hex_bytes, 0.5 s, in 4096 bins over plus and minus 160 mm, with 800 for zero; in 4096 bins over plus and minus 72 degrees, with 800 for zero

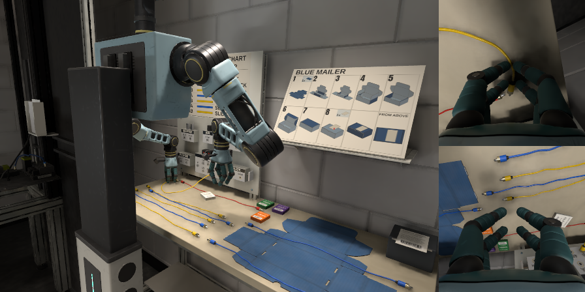R 14 364 1036, 0 100 0, -65 0 76, 15, tips 19 -16 131, 19 15 131, -19 16 131, -19 -15 131. L -260 505 1442, 0 100 0, -37 0 93, 3, tips 19 9 131, 19 -10 132, -19 -13 132, -19 15 131. Base. Camera 520, 0 21 98, 100 -2 0

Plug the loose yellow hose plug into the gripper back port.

800800800800800800DE780080080080080080080080080080080080080D7FD7868028027F1FFF7FE7707C88008C17A18008C67B78007307B9800800800
